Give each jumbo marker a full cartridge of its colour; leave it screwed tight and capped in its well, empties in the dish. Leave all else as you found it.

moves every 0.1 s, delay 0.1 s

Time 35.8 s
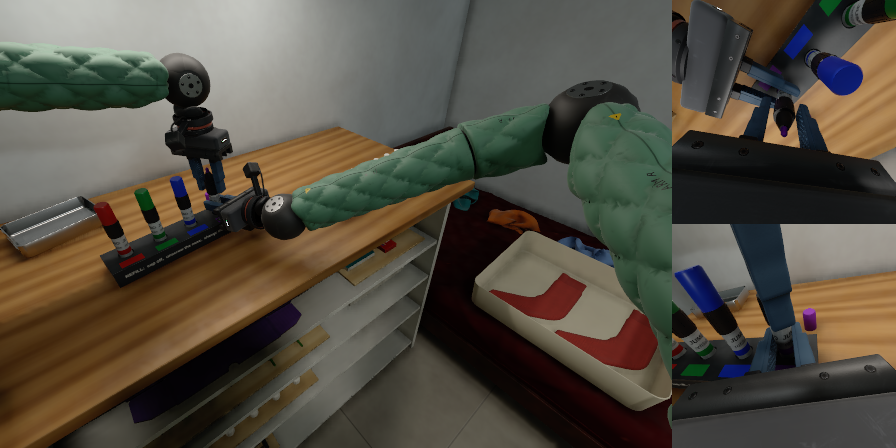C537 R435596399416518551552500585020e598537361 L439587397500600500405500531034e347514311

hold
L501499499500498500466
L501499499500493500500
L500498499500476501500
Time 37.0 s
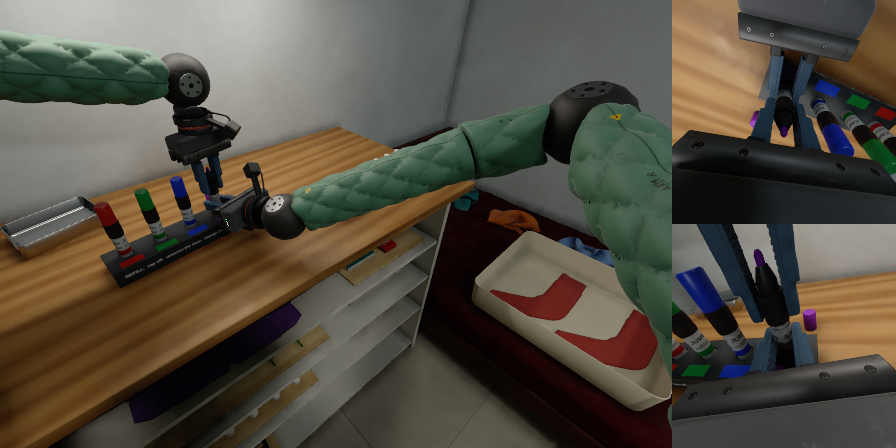C537 R435595399416518551552500585020e598537361 L438586397500600500452500412024e349507310

L501494499499447500500e509490504
L501493498499447500500e509490504
L501495499500452500500e509490503
L501497499500468500500
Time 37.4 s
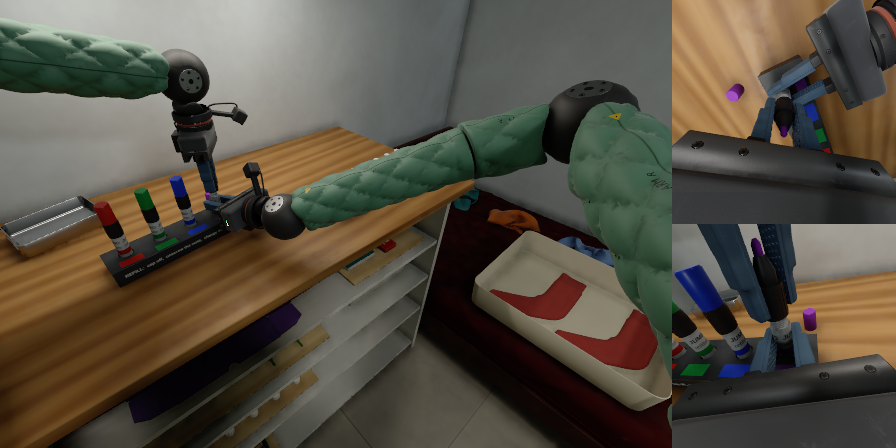C537 R435595399416518551552500585020e598537361 L438585397500600500534499406024e352499308

hold
hold
hold
L501491499
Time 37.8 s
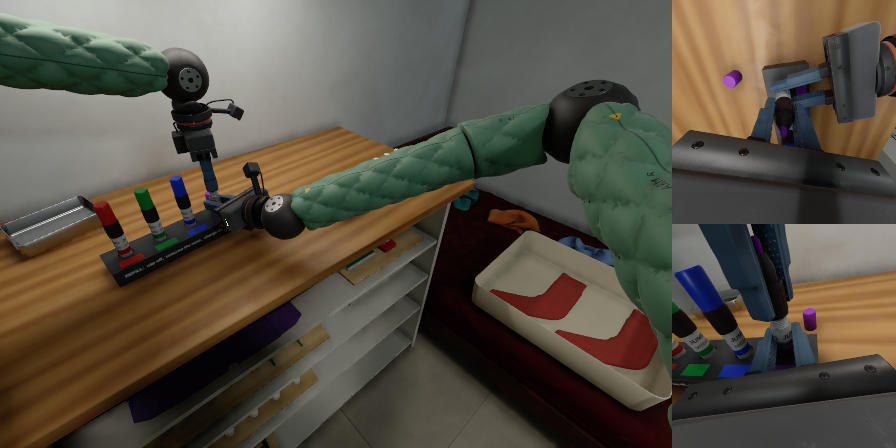C537 R435595399416518551552500585020e598537361 L438585397501600499544499410024e353499308

L501483500
L503472504501503501500
L506468511500507501500e512493509
L511488524500514500500e520501523
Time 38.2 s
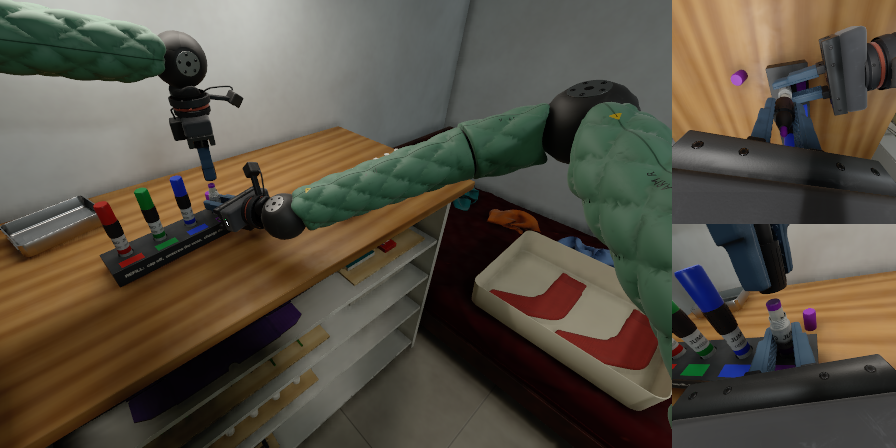C537 R435595399416518551552500585020e598537361 L439577398500600500541500409024e353497308

L515515537500520500500e526513536
L515536540500521500500e527524542
L514541537501520500500e525528540
L512541531501517500500e522529535
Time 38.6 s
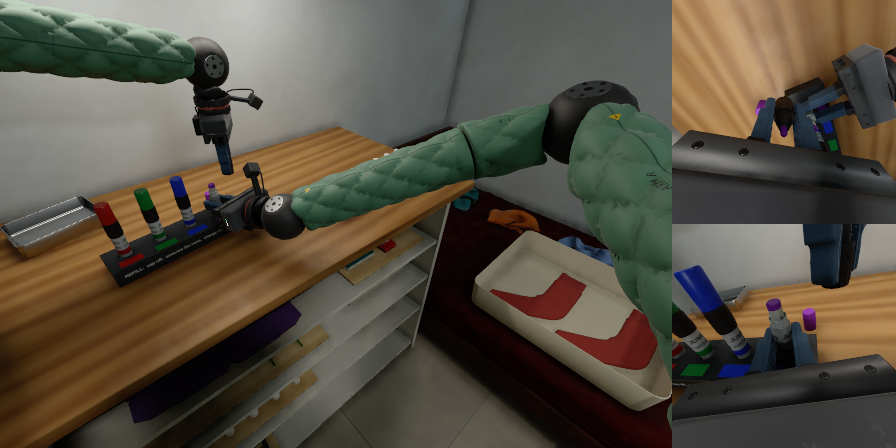C537 R435595399416518551552500585020e598537360 L445587415500600499512499401024e364502322

L511539525501514500500e521528531
L508539518501511500500e517527526
L506535511501508500500e513524520
L503526505
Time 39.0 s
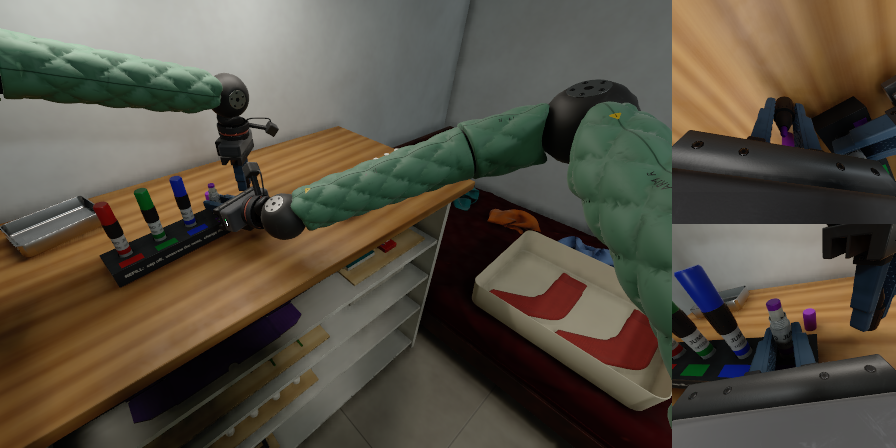C537 R435595399416518551552500585020e598537360 L448601423500600499496499400024e369509329

L501515501
L501505499
L501501499
hold
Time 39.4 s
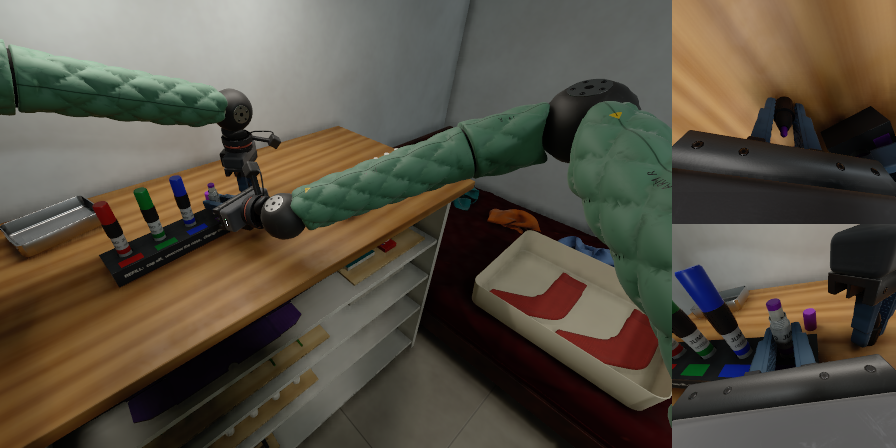C537 R435595399416518551552500585020e598537360 L448607424500600500494500400024e370513332

hold
hold
L501500499500500500512
hold
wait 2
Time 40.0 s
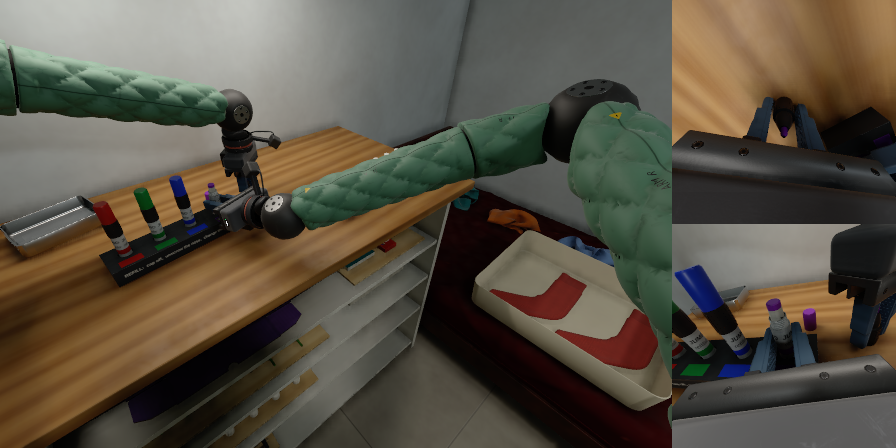C537 R435595399416518551552500585020e598537361 L448608424500600500494500400036e370513332

L500496499
L500490499
L501481499
L501467499e504492500
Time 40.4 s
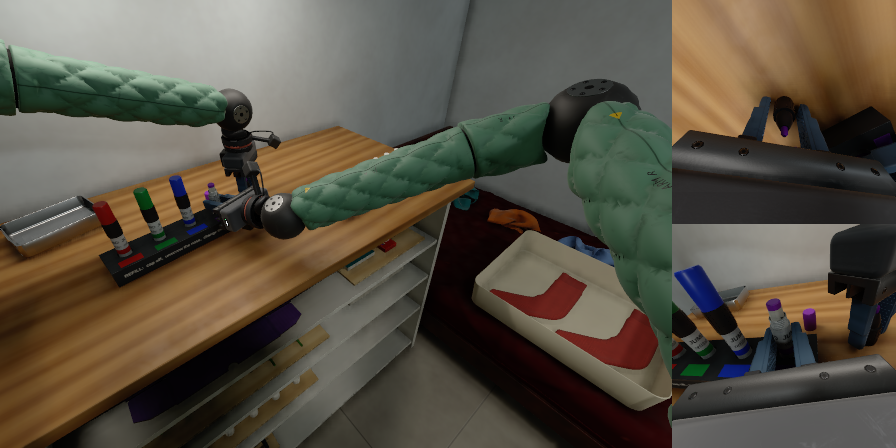C537 R435595399416518551552500585020e598537360 L448606424500600500494500400036e369512331

L501456498e505486498
L499449494500499500500e502484494
L497448488500497500500e498484490
L493453477500493500500e491484484
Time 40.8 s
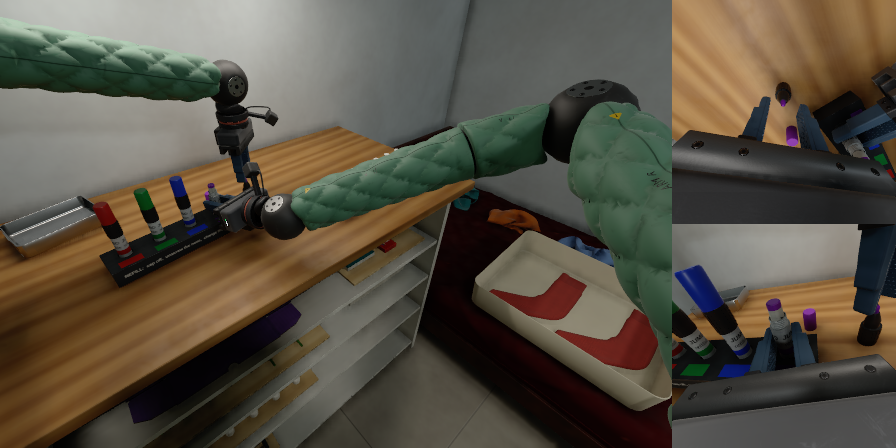C537 R435595399416517551552500585020e598537360 L448588423500600500495500400036e368503326

L489459466500490500500e484484478
L485470457500488500500e478489474
L483480453499487500500e475493472
L486500458499488500500
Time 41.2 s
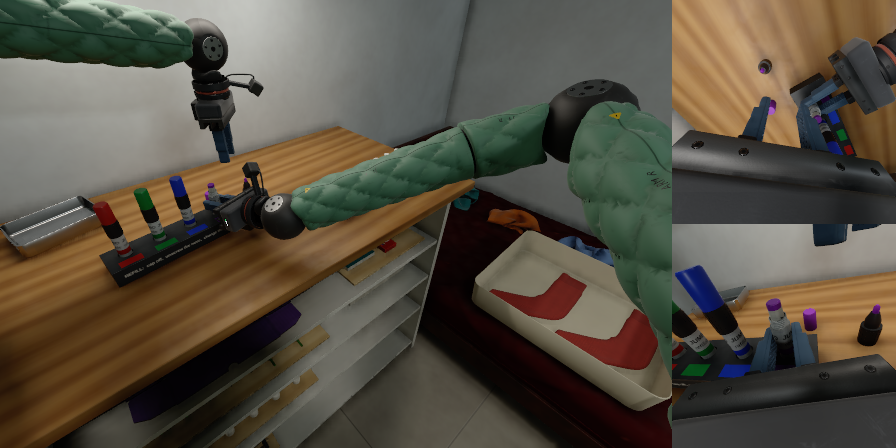C537 R435595399416518551552500585020e598537361 L442573408500600501510500401036e357497312

L490516468499491501500
L494528480499494501500
L499528492
L501523497e502510509
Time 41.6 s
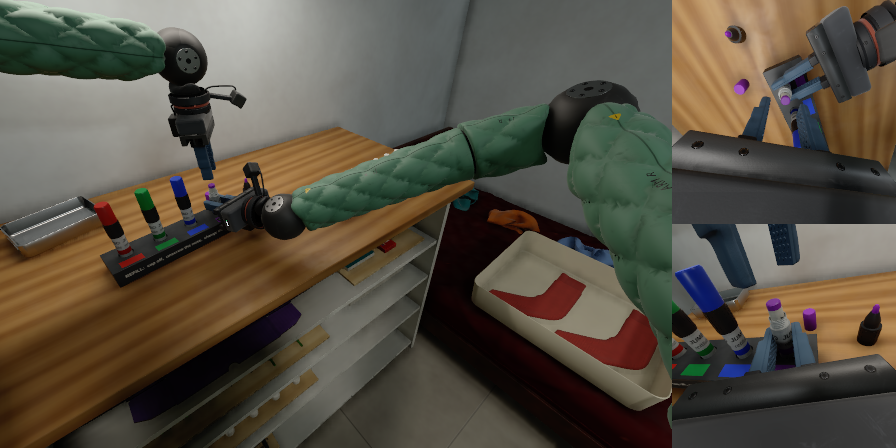C537 R435595399416518551552500585020e598537361 L439581397500600500522500402036e352500309

L501514498
L501505498
hold
hold
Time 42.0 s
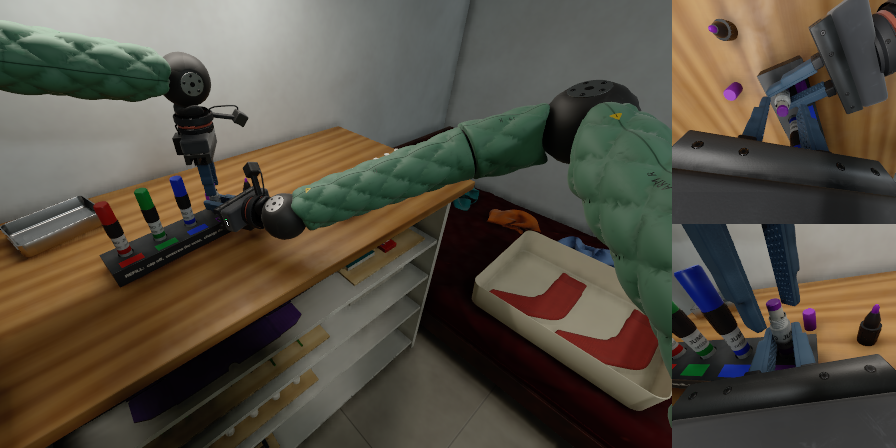C537 R435595399416518551552500585020e598537361 L439586396500600499522499402036e352501309

hold
L501499500500500500464
hold
L500498499
hold
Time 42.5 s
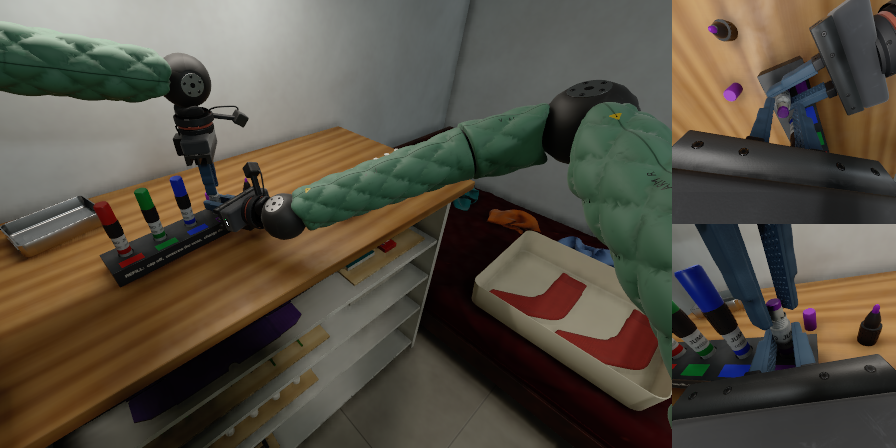C537 R435595399416518551552500585020e598537361 L439586397500600499522499402015e352501309

hold
L501498499
L501497499
L501492499
L501485499501500500500
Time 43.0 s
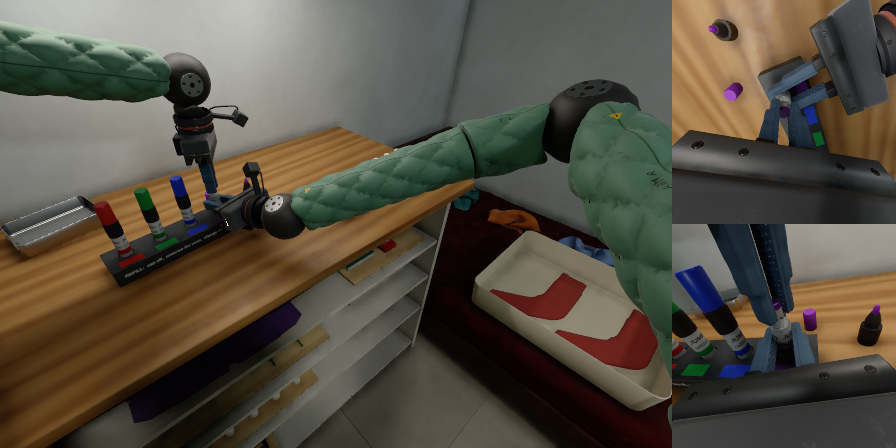C537 R435595399416517551552500585020e598537361 L438586397500600500522500402012e352501309

L501473499
L501461499500500500500e504490498
L501452499e506486497
L501452499e506487497
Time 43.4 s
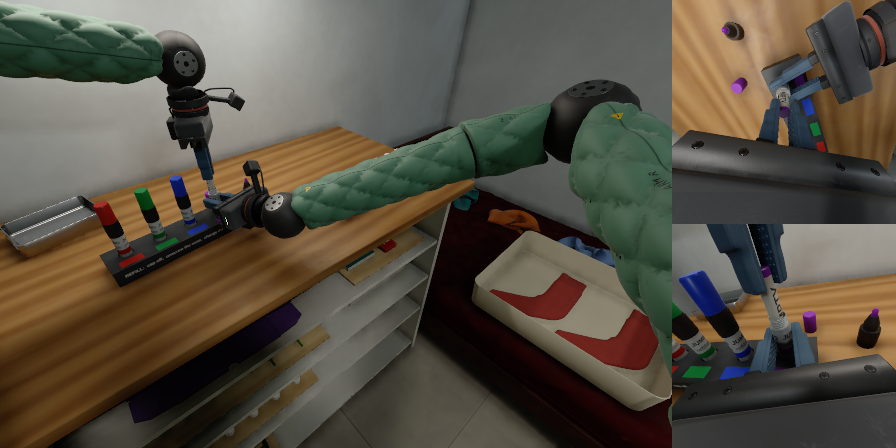C537 R435594399416517552552500585020e598537361 L438576397500600500522500402012e352499307

L499453498500500499500e503490496
L493458498501499497500e497495493
L478471495502496492500e480509482
L462489491503494487500e463528471
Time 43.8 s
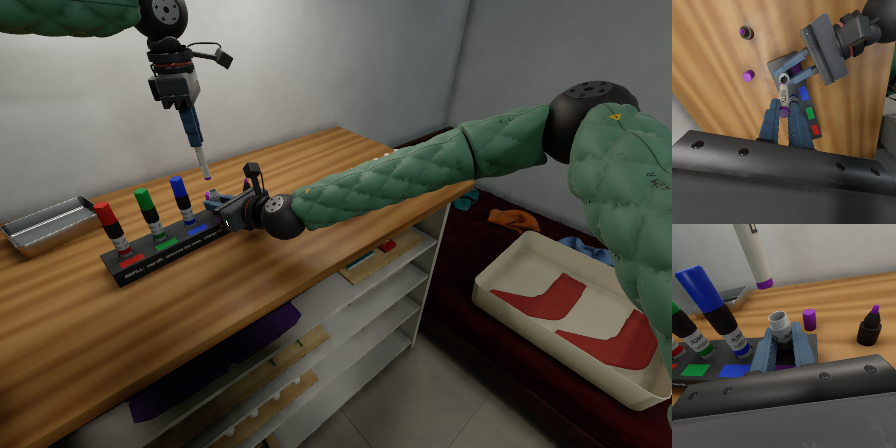C537 R435595399416517551552500585020e598537361 L436559396503600501523500403012e351494302

L451502489504493483500e453541461
L447510489506492482500e453548457
L448514489506491482500e457551455
L448515489507491482500e462552453
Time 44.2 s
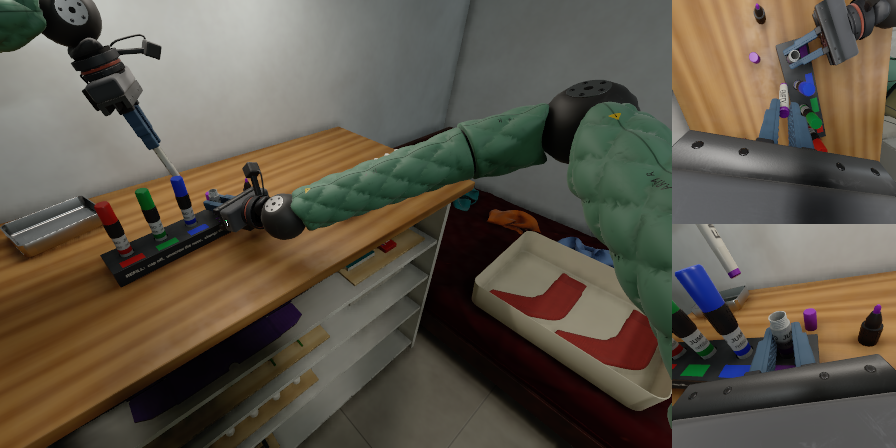C537 R435595399416518551552500585020e598537361 L413561392530595511535500406012e328514279

L446514490508492481500e466554450
L446513490508492482500e472552450
L446514490508492483500e479549454
L446514490509492483500e483548452
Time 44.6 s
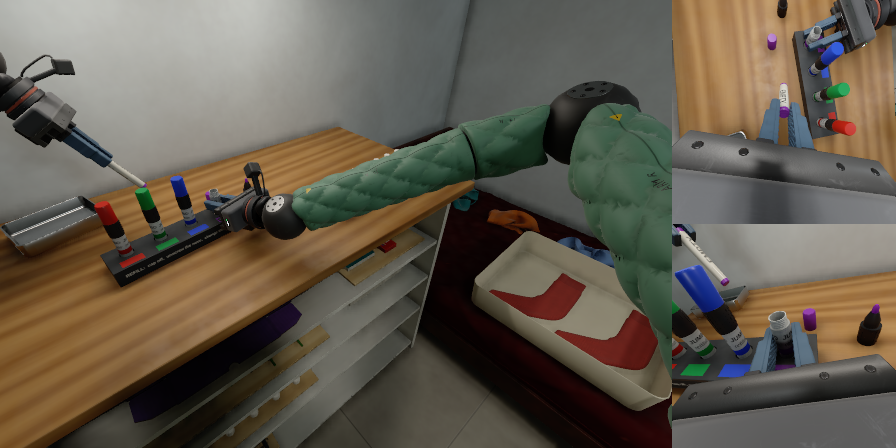C537 R436595399416518551552500585020e599538361 L390568388552581526546500411012e315536256

L445513491510491483500e487546453
L445513490510491483500e492540456
L445514490511492483500e495535459
L448515491511492485500e498530465
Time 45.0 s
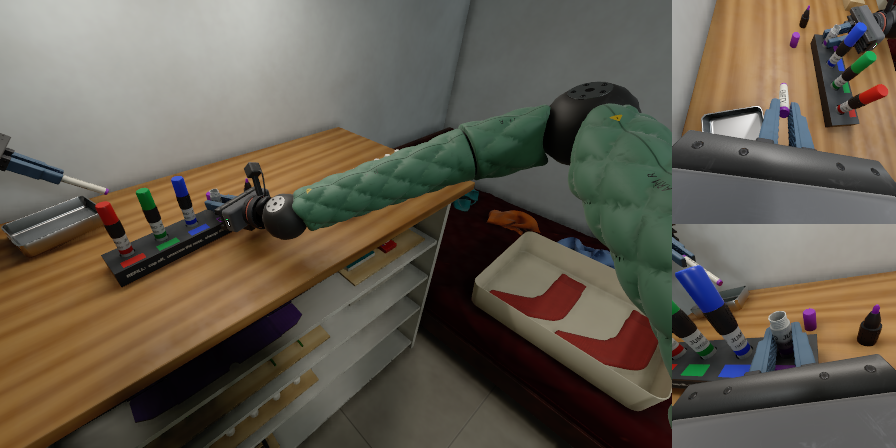C537 R436595399416518551552500585020e599538361 L366575384565561545556500417012e311555235

L452519492510492486500e500525471
L459521493509494488500e501520478
L473521495506496493500
L488517497503498497500
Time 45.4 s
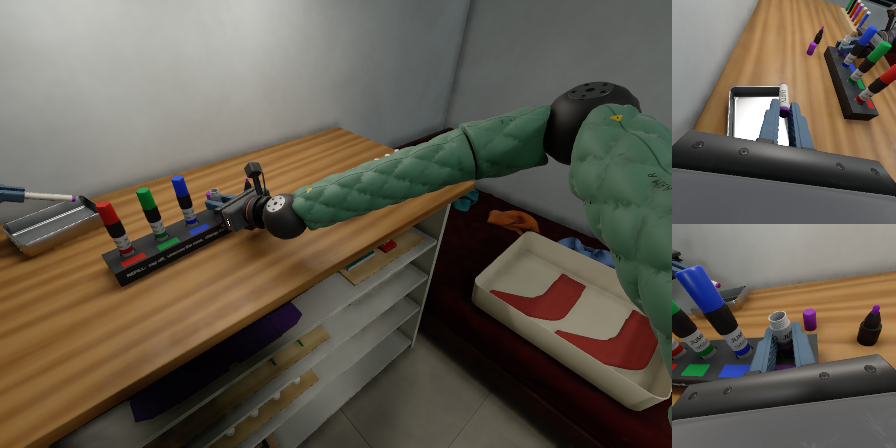C537 R436595400416518551552500585020e599538361 L349584382570543557564500423012e312565224

L498508499
hold
hold
hold
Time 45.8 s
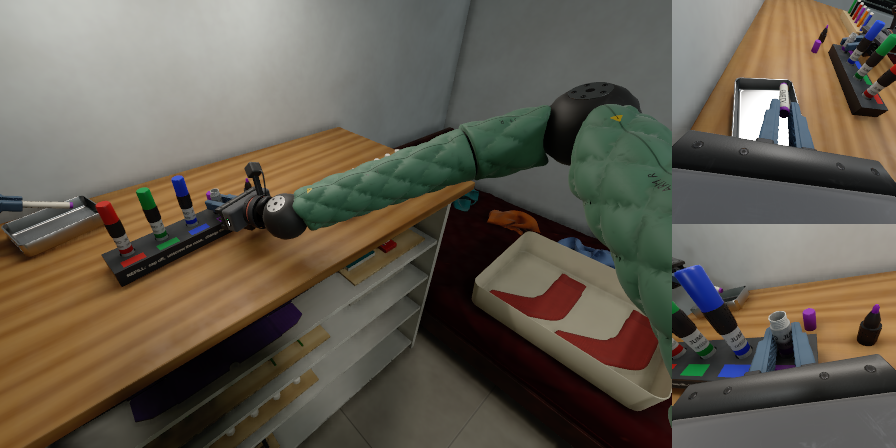C537 R436595400416518551552500585020e599538361 L348586382570543558564500423012e311565223

L501503498501500500500
L502510498
L502518498
L502523498
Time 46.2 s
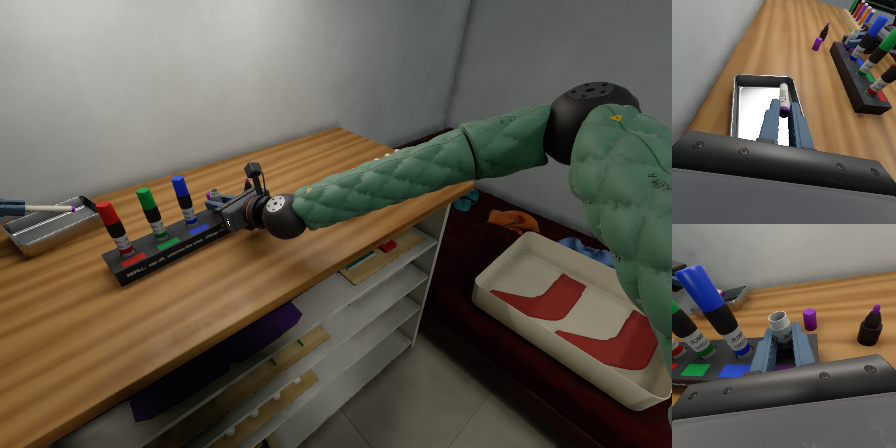C537 R436595400416518551552500585020e599538361 L348591382570542558564500423012e312566223

L501521498
L501513498
L501505498
hold
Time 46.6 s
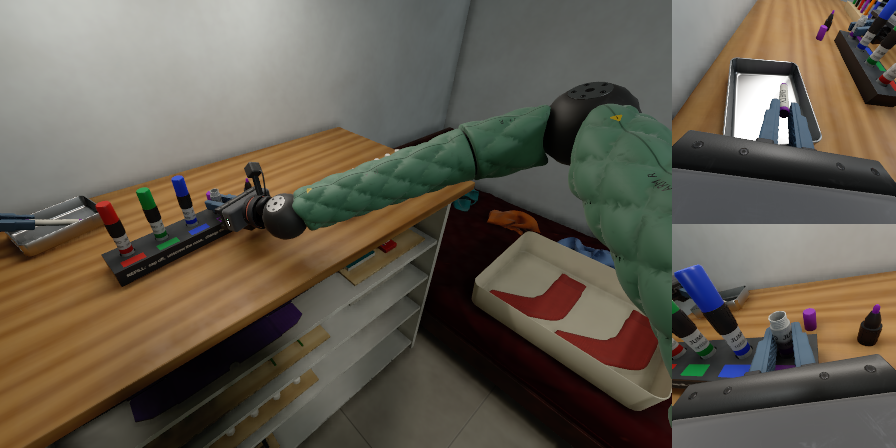C537 R436595400416518551552500585020e599538361 L348598381570542558564500423012e312566222

L501498499
hold
L502500500500500500520
hold
hold
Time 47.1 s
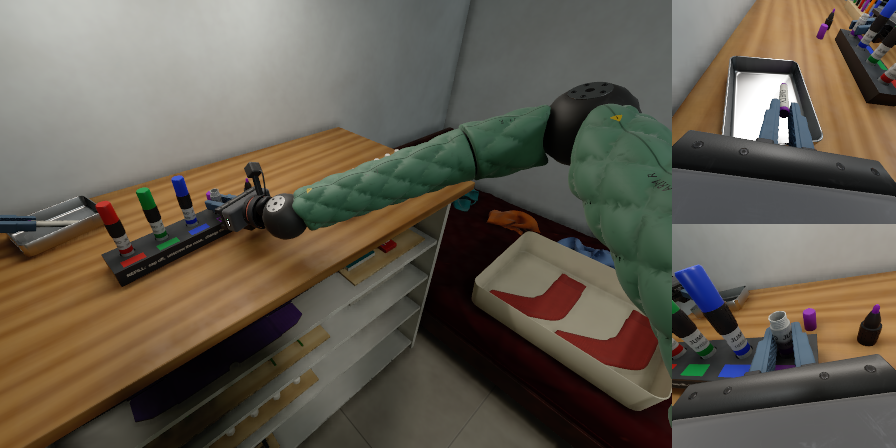C537 R436595400416518551552500585020e599538361 L348599381570542558564500423032e312565223

hold
L501496498
L501489499
L501478499
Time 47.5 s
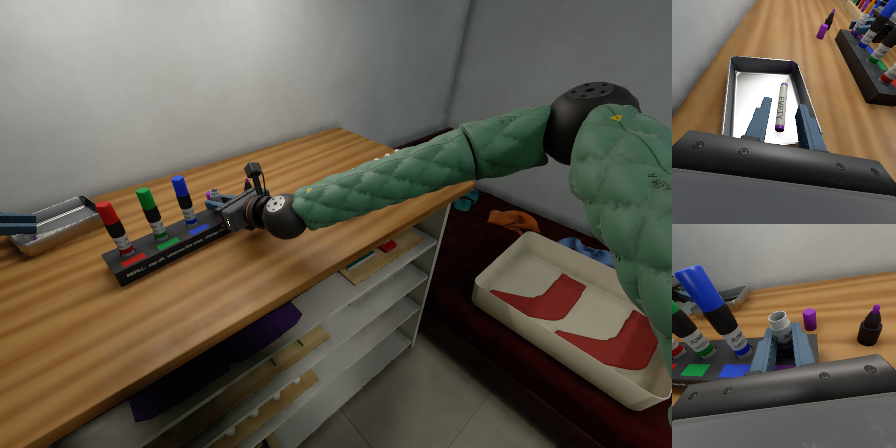C537 R436595400416518551552500585020e599538361 L348597381570542558564500423032e312565223

L504462499
L508450500499500501500
L519446503498502503500
L531452506497503504500
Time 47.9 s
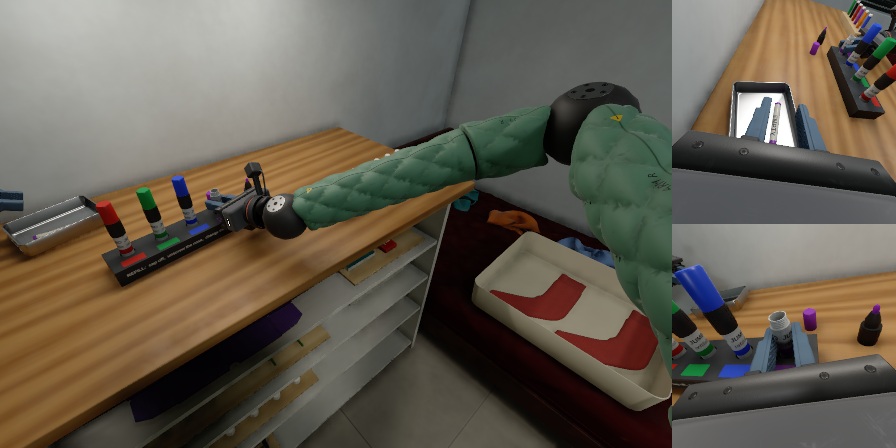C537 R436595400416518551552500585020e599538362 L352579382569544557563500423032e311563224

L545465510495504506500
L555479512494505508500
L563491513494506509500
L565498513494505509500
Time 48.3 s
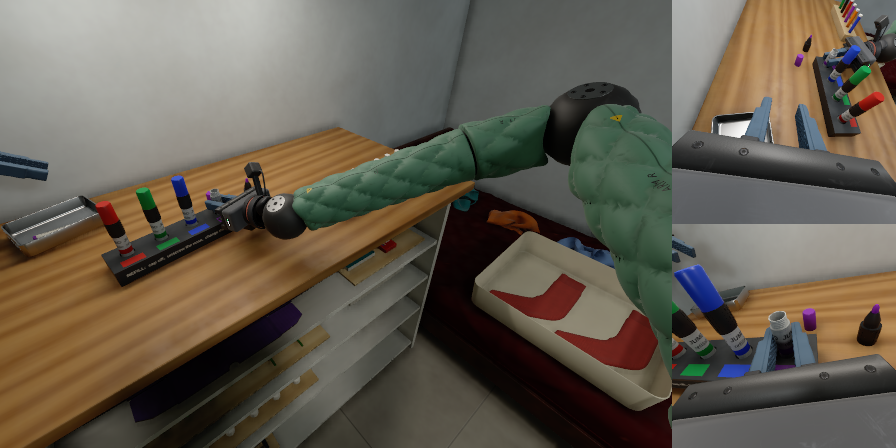C537 R436595400416518551552500585020e599538361 L373570387568556548558500418032e311554238

L563500512494505509500e507468547
L564500512494506510500e510463551
L562499513494506510500
L562500513494505510500
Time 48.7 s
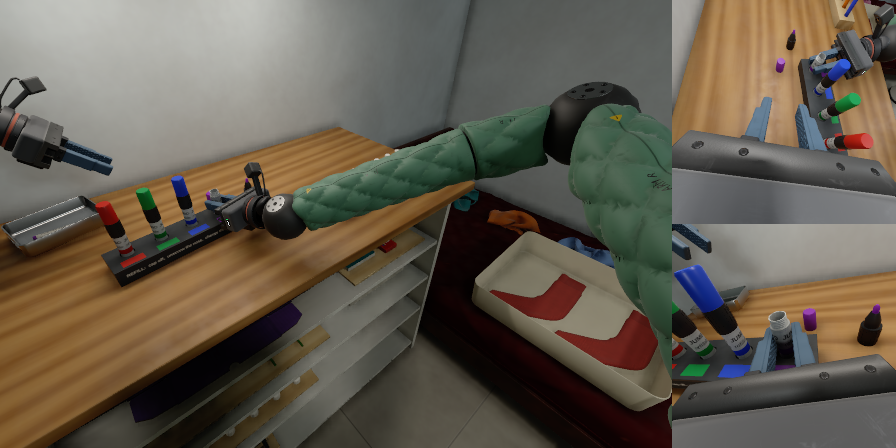C537 R436595399416518551552500585020e599538361 L396570392563567539552500415032e313543251

L564500513494505510500e522461558
L564500513495506510500e527461560
L564499513495506510500e532462561
L563500513495505510500e537464561
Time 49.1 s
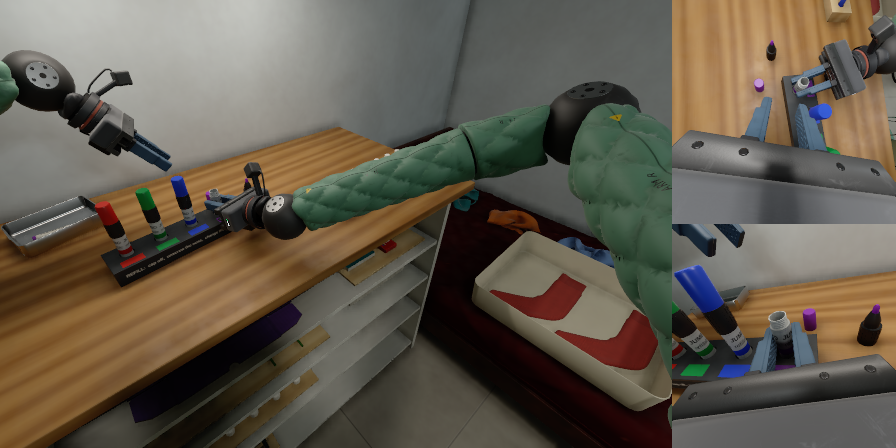C537 R436595399416518551552500585020e599538361 L422571398555579528545500411032e322528274

L564499513496505511500e543464561
L562499513496506511500e547467559
L563499514496506511500e553468560
L563500514496505510500e556472557
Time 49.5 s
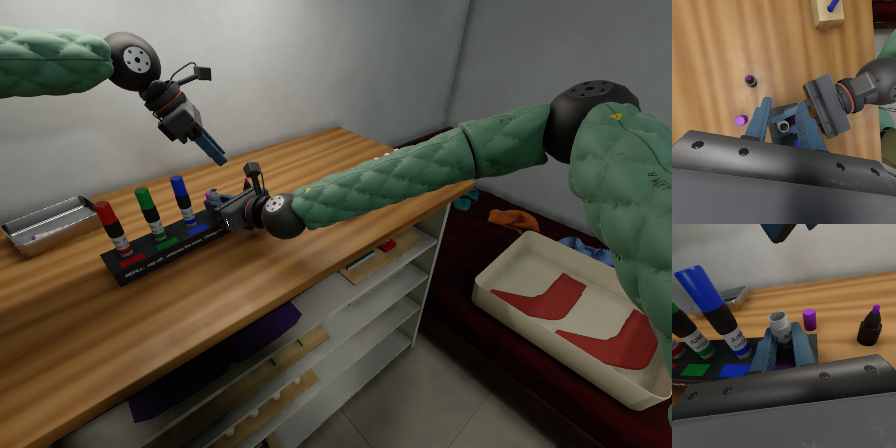C537 R435595399416518551552500585020e598537361 L452572405542589516536500407032e344508303

L562499514497505510500e560476554
L561499513497505511500e564480552
L562499513497506511500e568482550
L561499513497506511500e570486546
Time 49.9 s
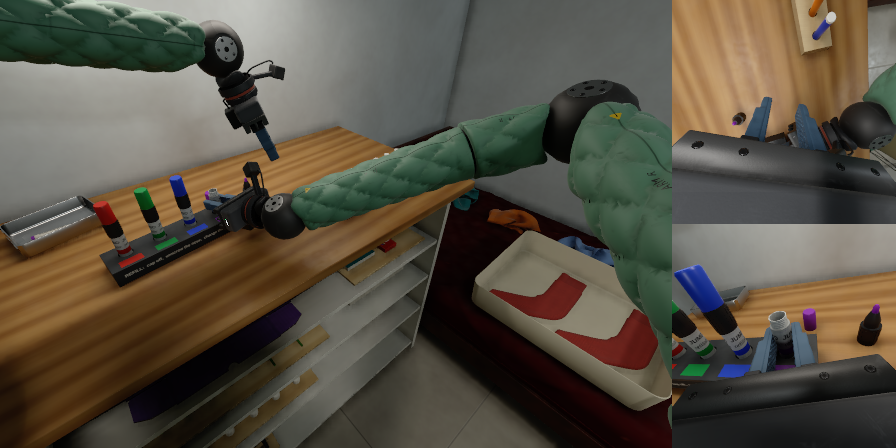C537 R435595399416518551552500585020e598537361 L474572411530595510530500405032e362499318

L561499514497505511500e573490543
L561499514498505511500e575495539
L560500514498505510500e576499536
L560502513498505510500e577504533
